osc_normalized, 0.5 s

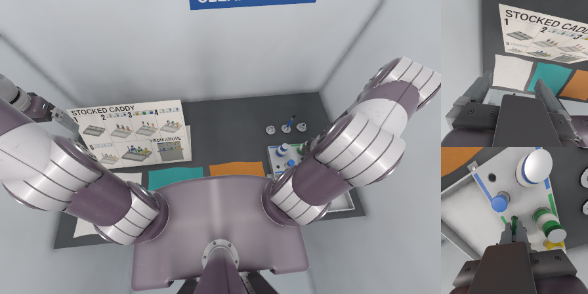R 240 -392 83, -1 1 -100, 96 -27 -1, 11. L 336 463 342, 0 0 -100, 0 -100 0, 94. Base. Head -6 66. Camera 1 -6 853, 40 -4 -91, -10 -100 0

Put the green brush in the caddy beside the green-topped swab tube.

[0.004, 0.003, -0.067, 0.000, 0.000, 0.000, 1.00, 0.000, 0.000, 0.000, 0.000, 0.000, 0.000, -1.00, 0.000, 0.000, 0.000, 0.000, 0.000]
